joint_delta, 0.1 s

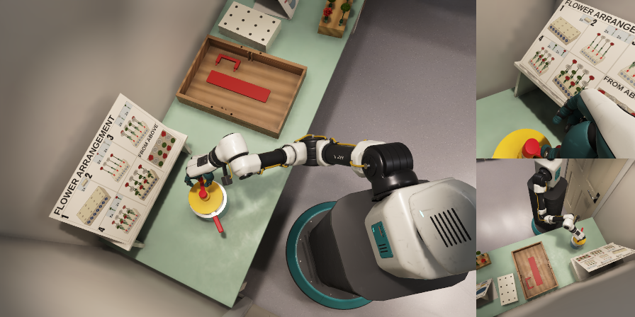R joints 19 28 115 28 -80 29, 536 -309 264, 23 26 -94, 96 -20 18, 20, tips 16 22 124, 15 72 125, 6 44 74, -10 40 66, -21 40 59. Torso joints 421. Base. Camera 346 8 1436, 3 -30 -95, -97 20 -10

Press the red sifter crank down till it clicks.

R484409526372513397499t500500500i500500500m500500500r500500500l501500500 B500500500
